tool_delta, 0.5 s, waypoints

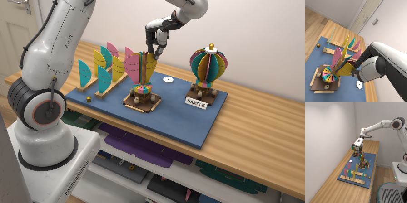R 33 523 1054, -7 100 4, -68 -8 73, 0, tips 22 55 176, 23 76 178, 9 64 89, -15 61 80, -31 60 73. Base. Camera 1613, 3 59 81, 100 -5 0

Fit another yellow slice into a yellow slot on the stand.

R500500495500500500504t500493500i499507500m500500506r500498506l500499505 B500500500
